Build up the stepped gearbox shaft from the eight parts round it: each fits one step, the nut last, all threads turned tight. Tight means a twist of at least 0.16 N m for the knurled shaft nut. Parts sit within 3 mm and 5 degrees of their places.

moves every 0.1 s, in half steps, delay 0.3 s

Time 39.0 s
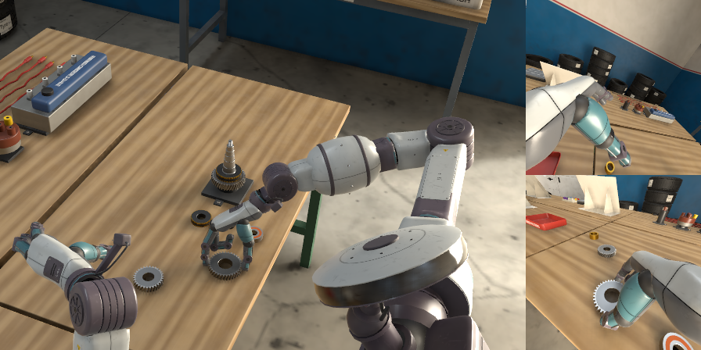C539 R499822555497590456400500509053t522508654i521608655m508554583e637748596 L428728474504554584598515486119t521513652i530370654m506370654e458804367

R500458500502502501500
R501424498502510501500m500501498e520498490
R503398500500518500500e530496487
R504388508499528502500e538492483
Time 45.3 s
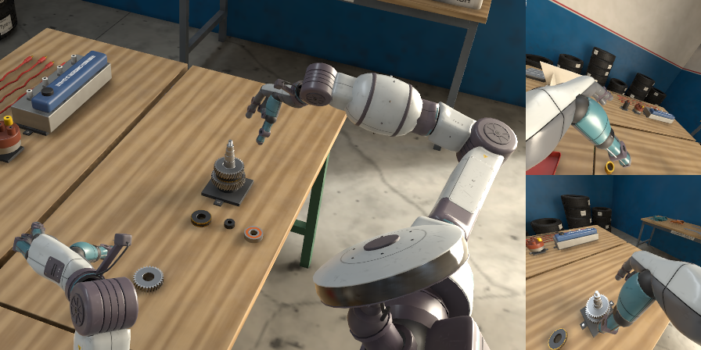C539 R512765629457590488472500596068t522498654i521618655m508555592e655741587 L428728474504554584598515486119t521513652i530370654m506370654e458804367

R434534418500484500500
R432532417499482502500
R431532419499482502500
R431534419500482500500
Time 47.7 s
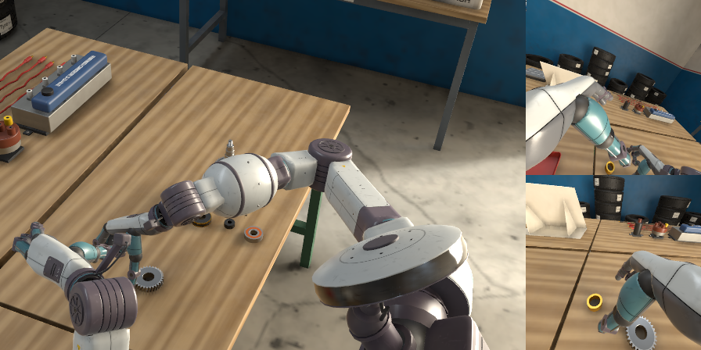C539 R431804525476590464418500557068t522498654i521618655m508555593e559772598 L428728474504554584598515486119t521513652i530370654m506370654e458804367

R502502501
hold
R500500500
hold
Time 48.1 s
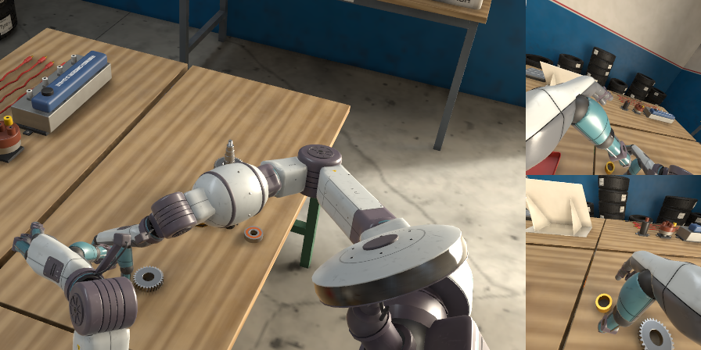C539 R428807521476590464417500556068t522498654i521618655m508555593e555774596 L428728474504554584598515486119t521513652i530370654m506370654e458804367

R498502499i500498500
R490518490t499504500i500495500
R482536481t499507500i500492500
R478554479t499510500i500490500
R482562484t500510500i500489500e484526488
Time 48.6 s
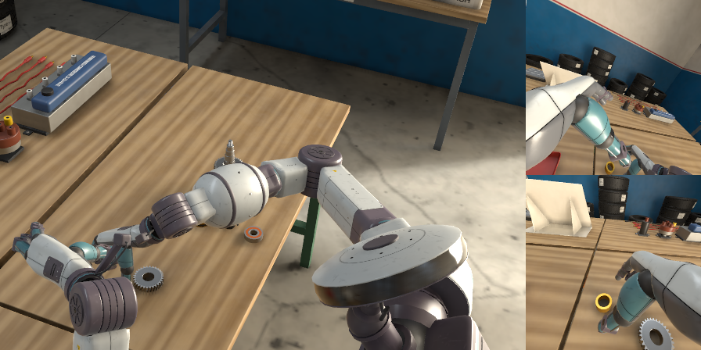C539 R428808521476590464417500556068t522498654i521618655m508555593e555775596 L428728474504554584598515486119t521513652i530370654m506370654e458804367

R490552490t500510500i500489500e492518494
R498536496t500509500i500489500
R501520498t500509500i500495500
Rt500501500i500499500
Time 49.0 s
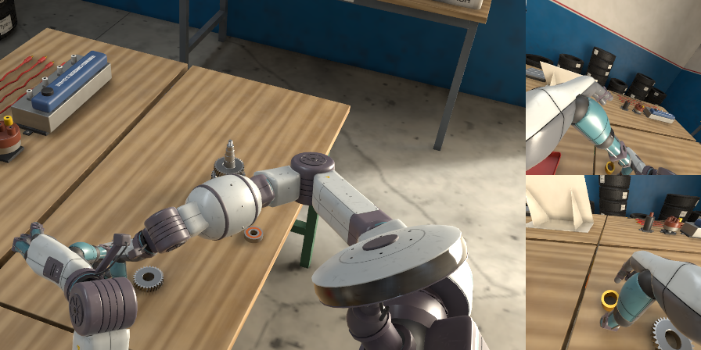C539 R424818517476590464417500556053t521508654i521606655m508555593e551780594 L428728474504554584598515486119t521513652i530370654m506370654e458804367

R499504502t500507499i501491499m500500498
Rt501519497i503478496m500499496
Rt502534493i505466492
Ri504473493m500500496
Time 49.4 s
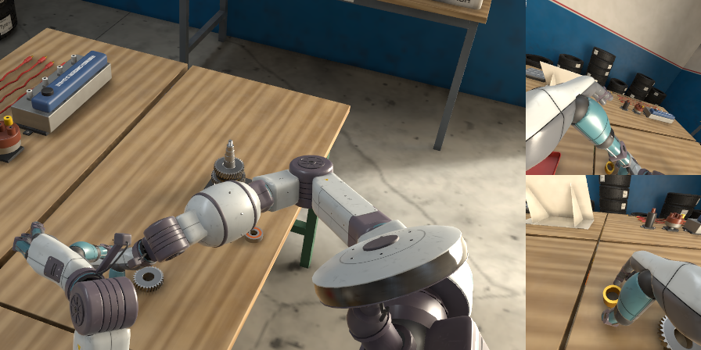C539 R424822516476590463417500556040t522516654i521598655m508555593e551781593 L428728474504554584598515486119t521513652i530370654m506370654e458804367

R500500500502498501500t500523495i503480495m500500496
R500500500502496501500i503480495m500500496
R500500500500496500500m500500496
Ri503479495m500500496
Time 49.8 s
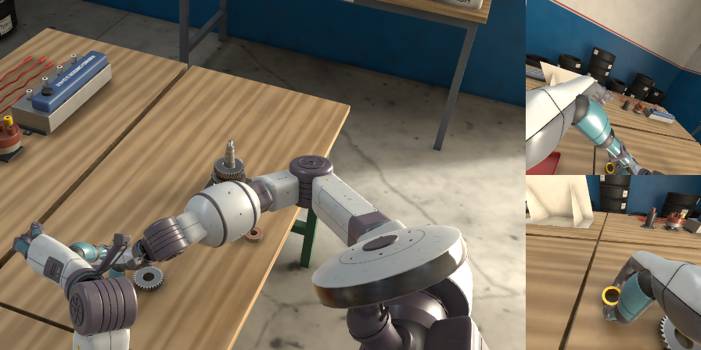C539 R424823517476590463417500556024t523525652i523584653m509554589e551781593 L428728474504554584598515486119t521513652i530370654m506370654e458804367

hold
Rm500500496
hold
hold
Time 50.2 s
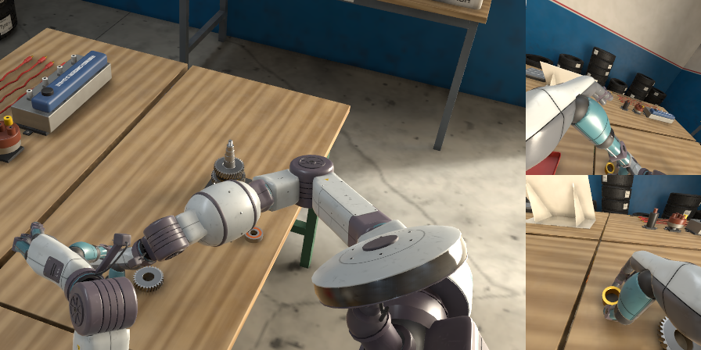C539 R424822516477590463416500554024t522525652i523585654m509554584e552781593 L428728474504554584598515486119t521513652i530370654m506370654e458804367

Rt502522496m500502498
hold
hold
hold
hold
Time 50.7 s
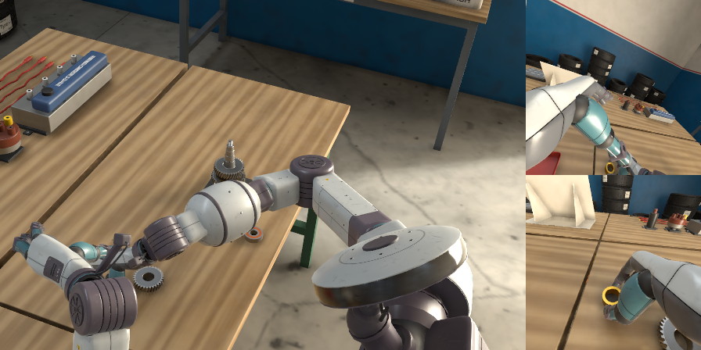C539 R424822517476590463416500554024t522525653i523585654m509555579e552781594 L428728474504554584598515486119t521513652i530370654m506370654e458804367

R499480502
R502458507
R517436525500504500500
R533430547500510500500e539460521
R546432569500514500500e561456528
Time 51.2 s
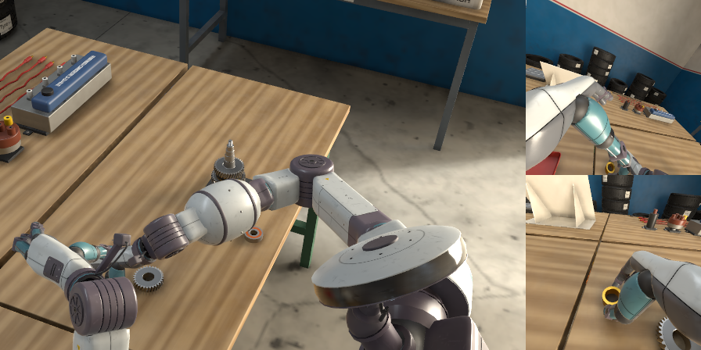C539 R424820517477590463416500554025t522526653i523585654m509556578e552781594 L428728474504554584598515486119t521513652i530370654m506370654e458804367

R556446582500516500500e576458529
R560460590500518500500
R561464592500518500500
R562466591498520499500
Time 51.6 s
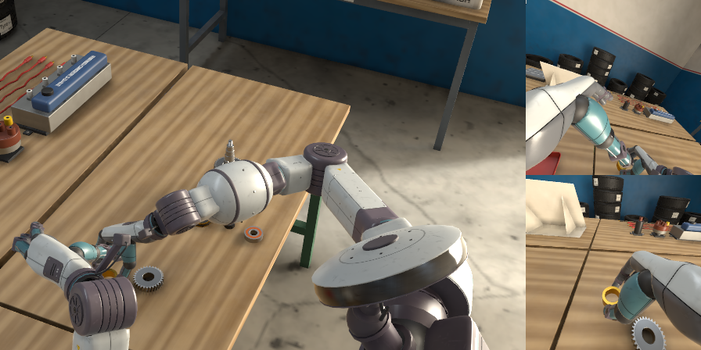C539 R431807528474590465420500560025t522526653i523585654m509556578e559774597 L428728474504554584598515486119t521513652i530370654m506370654e458804367

R562466591498520499500
R562464591500522500500e589462511
R561466592501522498500
R561464592501522498500
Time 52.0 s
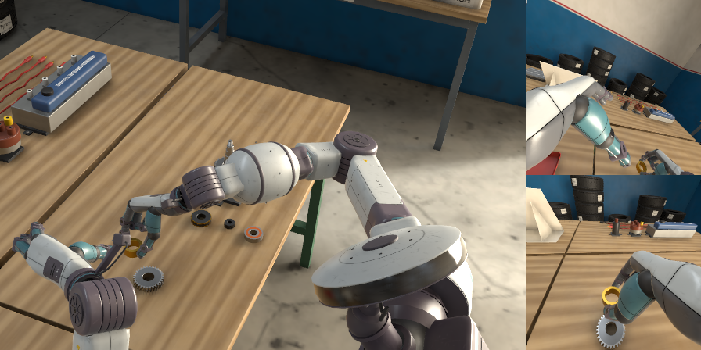C539 R443799547469590469429500571025t522526653i523585654m509556578e577767603 L428728474504554584598515486119t521513652i530370654m506370654e458804367

R562468591501522498500
R561466592500524500500
R561466592500524500500
R562464591501522498500
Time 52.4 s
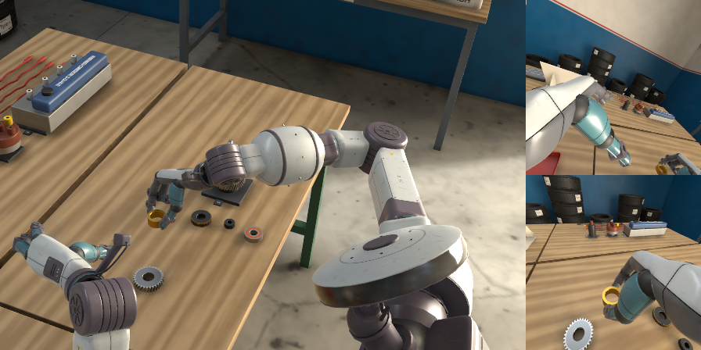C539 R456792567464590474441500581025t522526653i523585654m509556578e595760604 L428728474504554584598515486119t521513652i530370654m506370654e458804367

R562466591501522498500t503522495i503478494
R561466592500522500500
R561466592500522500500
R560466590500522500500
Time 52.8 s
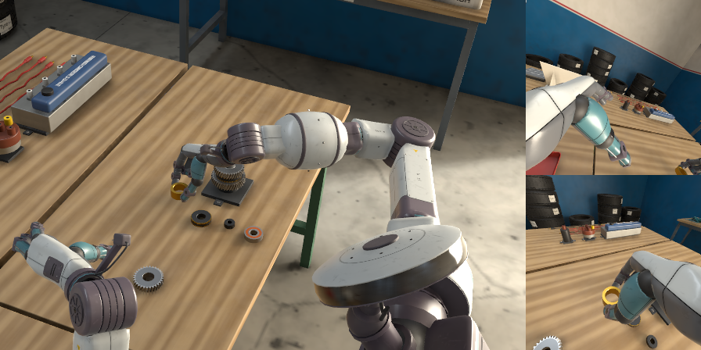C539 R468785586461590480455500589025t522526653i523585654m509556578e612754603 L428728474504554584598515486119t521513652i530370654m506370654e458804367

R560466590501520498500e550488487
R561470592501520498500
R561472592500518500500
R560484590500518500500
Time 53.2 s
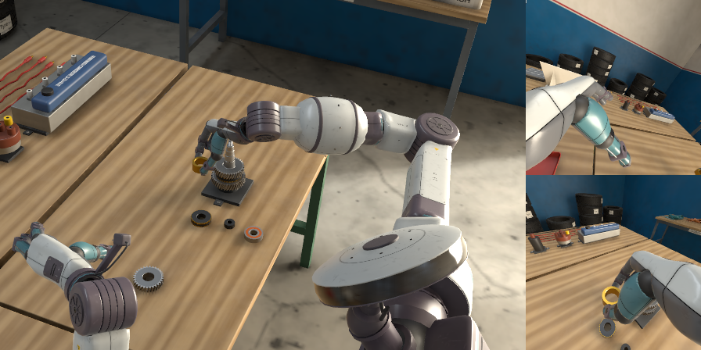C539 R481778606458590487470500595025t523526653i523585654m509556578e625748600 L428728474504554584598515486119t521513652i530370654m506370654e458804367

R554494582500514500500
R541504563501510498500
R529510541501506498500
R515508521
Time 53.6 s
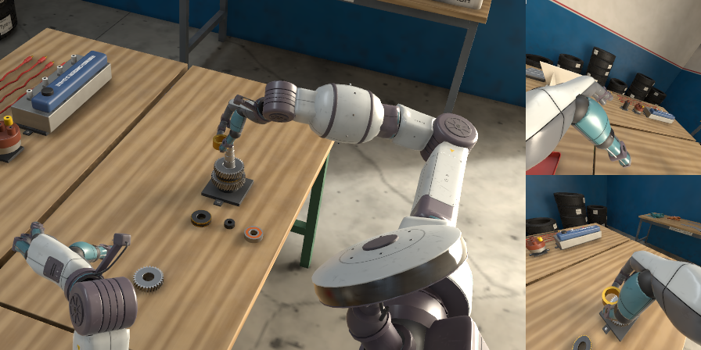C539 R493774625457590492483500598025t523526653i523585654m509556578e635746597 L428728474504554584598515486119t521513652i530370654m506370654e458804367

R506502509
hold
R500500500
hold
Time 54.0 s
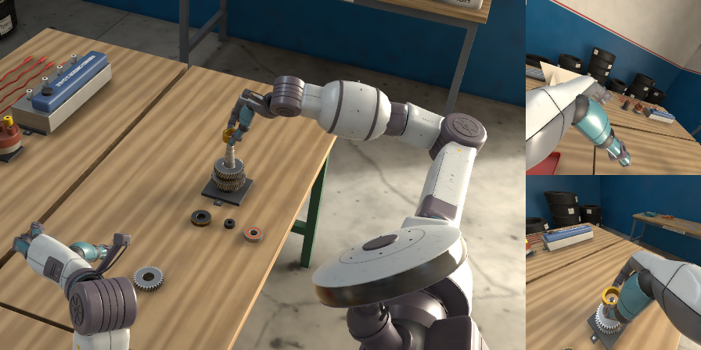C539 R498775633457590493486500599025t523526653i523585654m509556578e640744595 L428728474504554584598515486119t521513652i530370654m506370654e458804367

hold
R501512506
R501526508
R500542507e507502498
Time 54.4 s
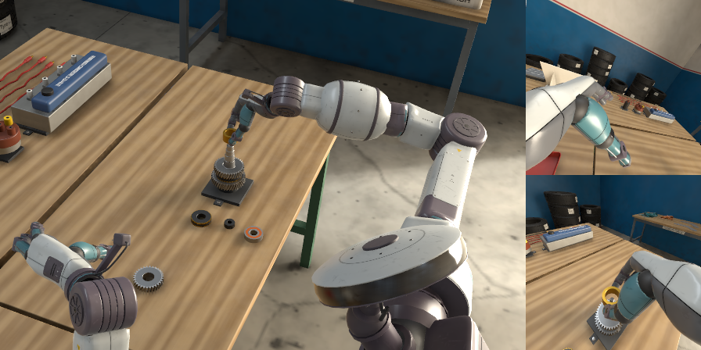C539 R498775633457590494486500599025t523526653i523585654m509556578e640744595 L428728474504554584598515486119t521513652i530370654m506370654e458804367

R500552503e507502498
R500562500502500501500e507502498
R500564500e504498498
R500560500e500502500
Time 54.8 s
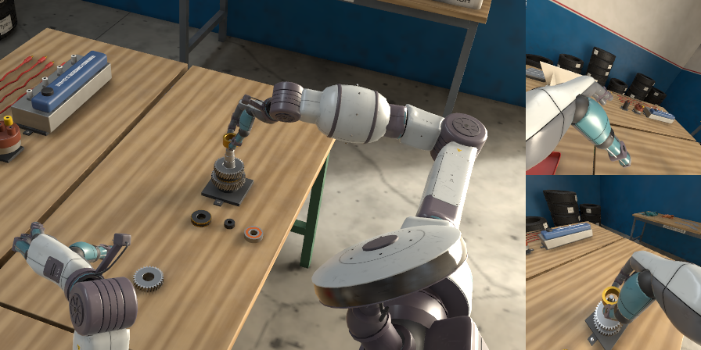C539 R498782635457590494486500599025t523526653i523585654m509556578e640744595 L428728474504554584598515486119t521513652i530370654m506370654e458804367

R500550500
R498536499
R501528498
R500512500
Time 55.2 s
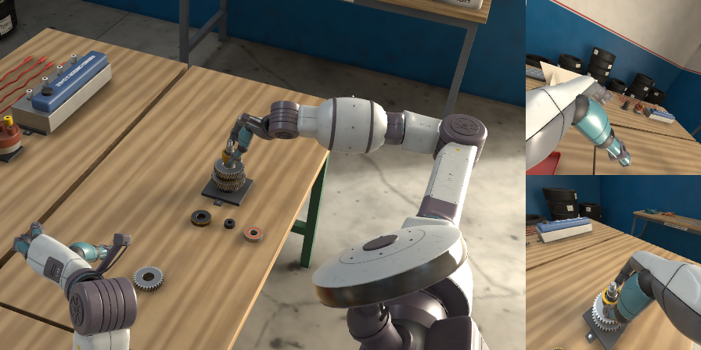C539 R498795635457590494486499599025t523526653i523585654m509556578e641744594 L428728474504554584598515486119t521513652i530370654m506370654e458804367

hold
hold
hold
Rt501516497i502483496
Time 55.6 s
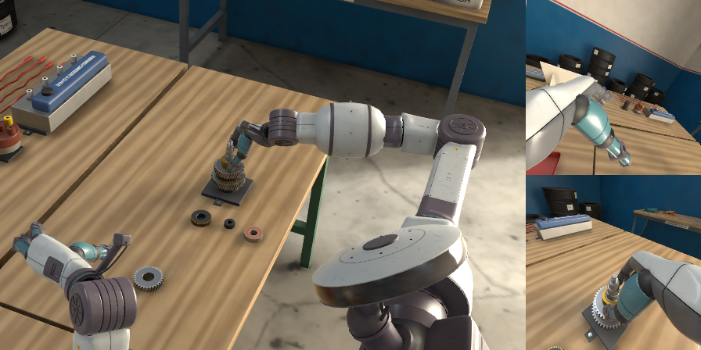C539 R498799635456590494486499599025t523525653i523585654m509556578e641744594 L428728474504554584598515486119t521513652i530370654m506370654e458804367

Rt501506499i501494499
R503498500t500499500i500501500
R503494500
R510480500t500499500i500501500
R519462502
R532438504t500497500i500502500
R539418504500496500500t499494500i499508500m500499504
R543402499500490500500t499491500i499512500m500498509e538490479
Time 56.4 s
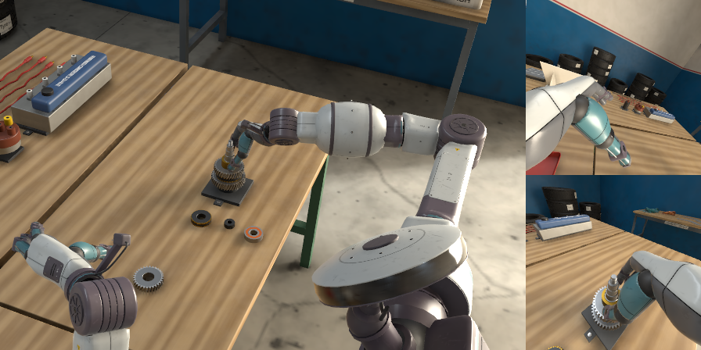C539 R499798635457590494486499599028t523524653i522587654m509556578e642744594 L428728474504554584598515486119t521513652i530370654m506370654e458804367

R540402487498486499500t499490500i499513500m500498509e538492479
R514420458498484499500t499489500i500512500m500499509e524498488
R485448426498482499500t499490500i500511500m500500506e499506502
R458484409501480498500t500494500
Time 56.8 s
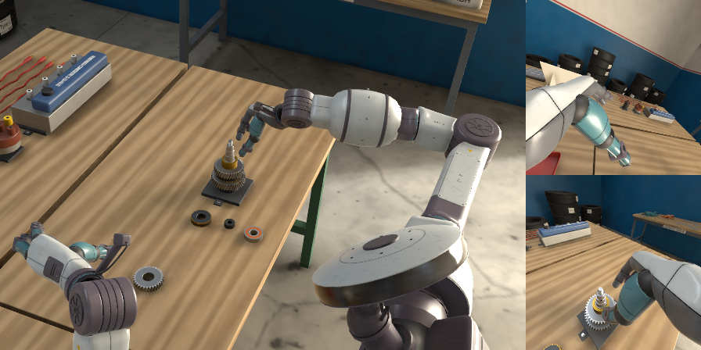C539 R506782635457590493483499599036t522518653i522594654m509555582e649741590 L428728474504554584598515486119t521513652i530370654m506370654e458804367

R444510408501480498500i500504500m500501502
R438526406500480497500
R438526409498480499500
R439526407500478500500
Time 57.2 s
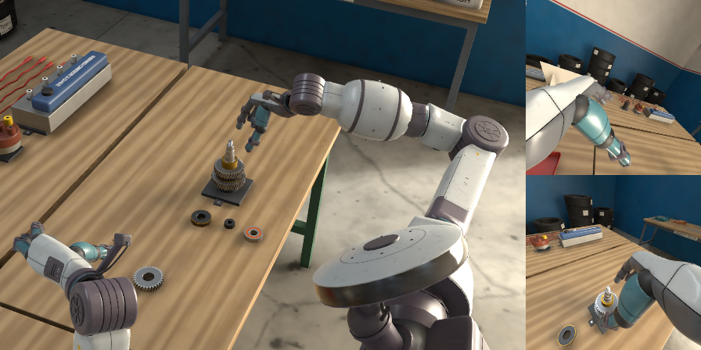C539 R505770622458590488471499596054t521506653i521608654m509554592e650742590 L428728474504554584598515486119t521513652i530370654m506370654e458804367

R438526406500478500500
R438526406498478499500
R438526409498478499500
R438528409500478500500
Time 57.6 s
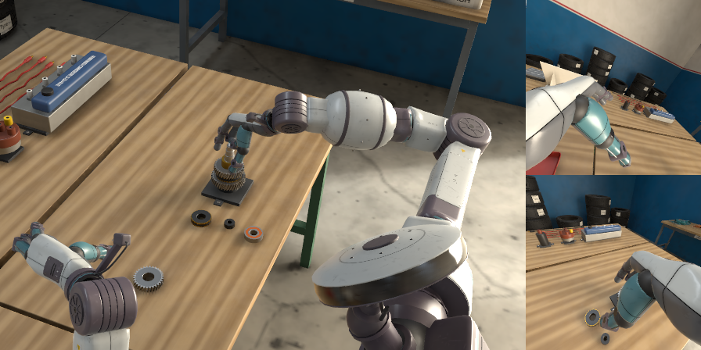C539 R493775603461591483457499590056t522506653i521610654m509555593e641743594 L428728474504554584598515486119t521513652i530370654m506370654e458804367

R439526408500478500500
R439524408500478500500
R438526406500478500500
R436528408501478498500
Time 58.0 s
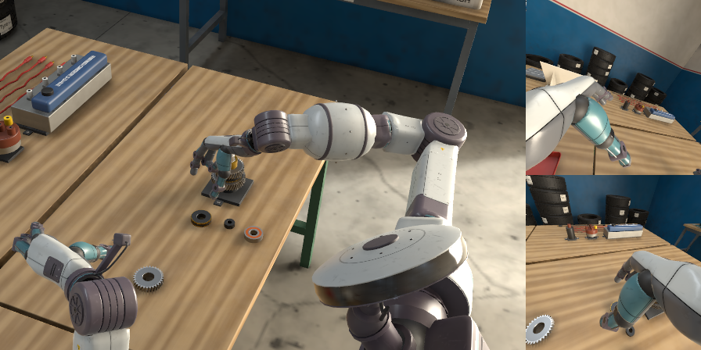C539 R480781583465591477444499583056t522506653i521610654m509555593e627748600 L428728474504554584598515486119t521513652i530370654m506370654e458804367

R438530409501480498500e406532512
R442542414498482499500
R447552421500482500500
R460572440500484500500
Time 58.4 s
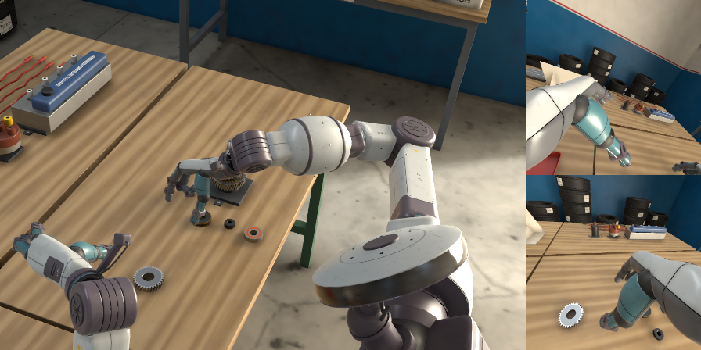C539 R468786563470591473431499573056t522506653i521610654m509555593e609755603 L428728474504554584598515486119t521513652i530370654m506370654e458804367

R474580461500486500500
R489570482500490500500
R498550496499494502500
R502526501
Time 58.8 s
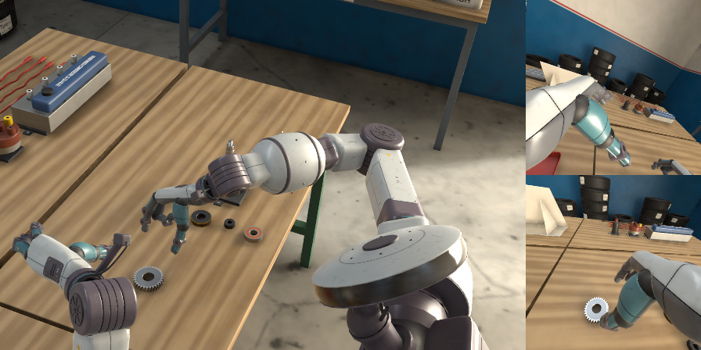C539 R457797547475592469422500563056t522506653i522610654m509555593e592762604 L428728474504554584598515486119t521513652i530370654m506370654e458804367

R502512501
R500504500500498500500
hold
R499500502500500500500
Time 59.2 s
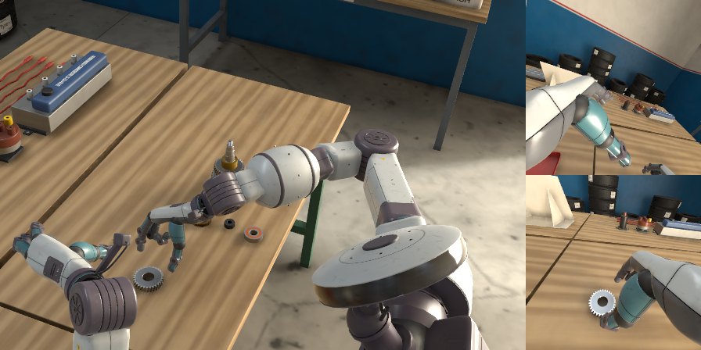C539 R456808544476592468419500559056t522506653i521610654m509555593e592765604 L428728474504554584598515486119t521513652i530370654m506370654e458804367

hold
R498502499
R492516491
R483534482e472512497
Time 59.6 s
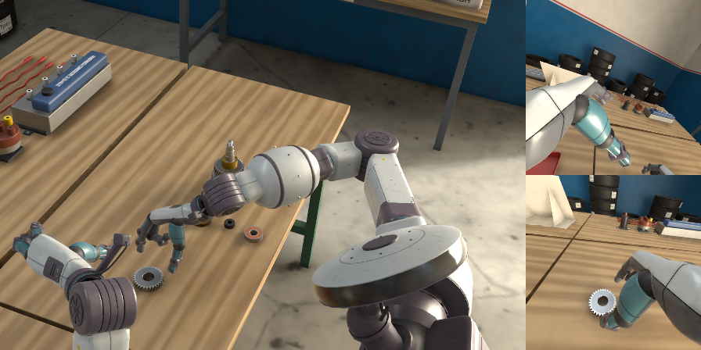C539 R456809544476592467419500559056t522506653i521610654m509555593e592765604 L428728474504554584598515486119t521513652i530370654m506370654e458804367

R480550480e468514496
R480554483e475520497
R490548490
R496536495
